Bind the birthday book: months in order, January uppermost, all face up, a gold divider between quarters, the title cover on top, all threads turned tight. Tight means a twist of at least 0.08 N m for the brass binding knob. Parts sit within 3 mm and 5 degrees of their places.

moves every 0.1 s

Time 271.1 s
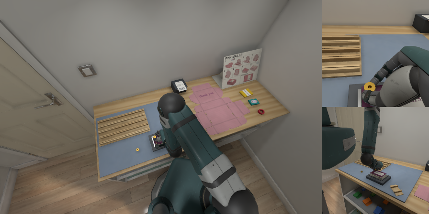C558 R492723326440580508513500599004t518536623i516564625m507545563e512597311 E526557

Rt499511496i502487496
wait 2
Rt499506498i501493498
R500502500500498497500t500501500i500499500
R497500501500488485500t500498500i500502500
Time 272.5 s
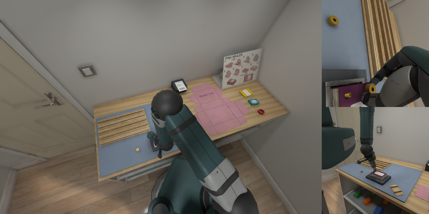C558 R491723326516591537409499542007t517532624i516564625m507543569e507584303 E526557

R500504493534467486500t498505499i500494499m500500506
R501503495523480492500t500512497i501489497m500500498
R501501498507494498500t501515496i502486496
R500500502489509504500t501511497i502489497
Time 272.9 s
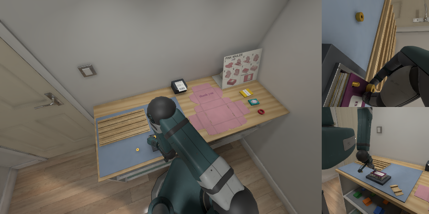C558 R491723325512578561402500520004t515535624i515562625m507543570e503593304 E526557

R499499504475523509500t501508497i502490497m500500497
R500498506468533514500t502509497m500500497
R502499507468541518500m500500497
R504501506472545522500m500500497
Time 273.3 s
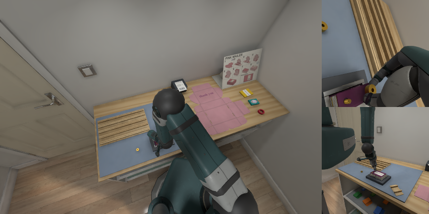C558 R491722326510599514426499567004t513534624i516561625m507543567e508583303 E526557

R506502504477547525500t504512496i501489496m500500497
R507503502482547529500
R508503501487546533500i501490497m500501498
R508504499493543537500t502510497i502489496
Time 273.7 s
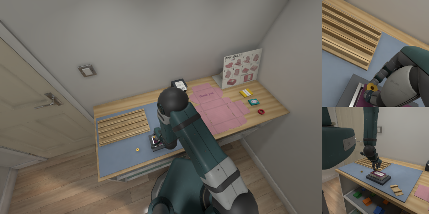C558 R492723326466594496486499599000t516538622i516560624m507544564e512585307 E526557

R508505497498537538500
R506504497500522526500t501509497m500501499
R504504499500508510500
hold
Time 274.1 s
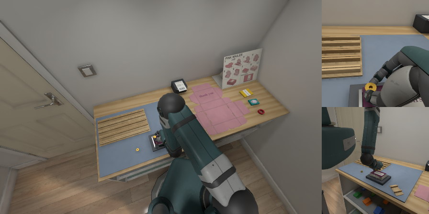C558 R492723326440580508513500599001t515538622i516562625m507545563e512597311 E526557

hold
hold
Rt501506499i501489497
Rt500502499i500496499
Rt500499500i500501500
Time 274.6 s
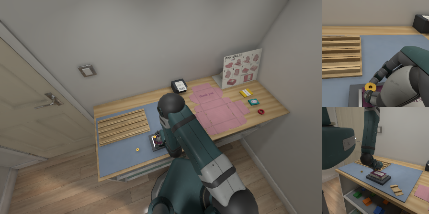C558 R492723326440580508513500599003t515537622i516565625m507545563e512597311 E526557

Rt500498500i500501500
Ri500500499
hold
R500502501500499498500
R497500502499488485500
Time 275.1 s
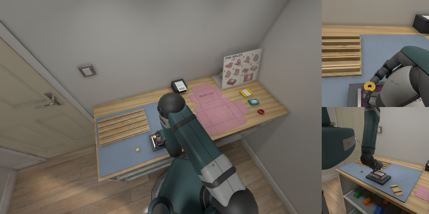C558 R492723326443582506510500599005t517537622i516567625m507545563e512597311 E526557

R495498504499476472500t498498501i501498500
R495498503502471470500t497498501
R496499501504470473500t496499500
R496499500506470477500t496499500
